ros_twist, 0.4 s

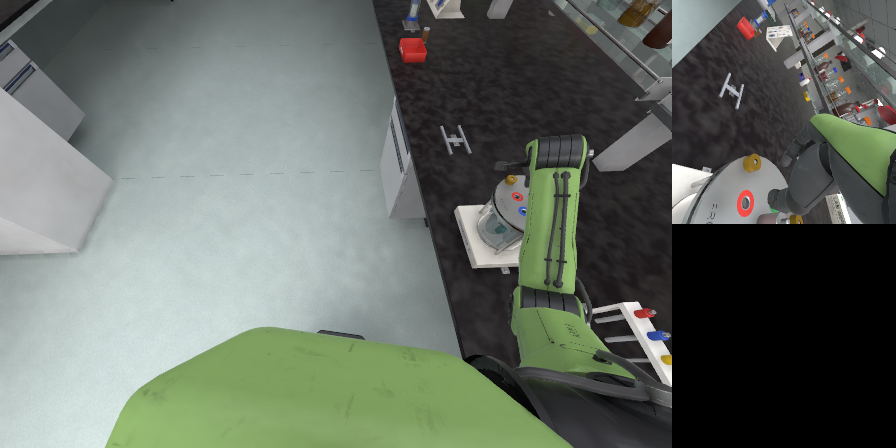R 603 -432 1085, 3 -41 -91, 96 -23 13, 20, tips 15 22 124, 16 71 125, 6 44 74, -10 40 66. Base. Camera 115 8 1589, 48 6 -87, 13 -99 0

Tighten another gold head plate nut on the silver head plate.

twist: {linear: {x: 0.052, y: 0.010, z: -0.016}, angular: {x: -0.34, y: 0.24, z: 0.50}}
gripper: {position: 0.021}
thumb: {thumb_x: 0.000, thumb_y: 0.000, thumb_z: 0.000}
index: {index_x: 0.000, index_y: 0.000, index_z: 0.000}
middle: {middle_x: 0.000, middle_y: 0.000, middle_z: 0.000}
ring: {ring_x: 0.000, ring_y: 0.000, ring_z: 0.000}
cmd_vel: {linear: {x: 0.000, y: 0.000}, angular: {z: 0.000}}
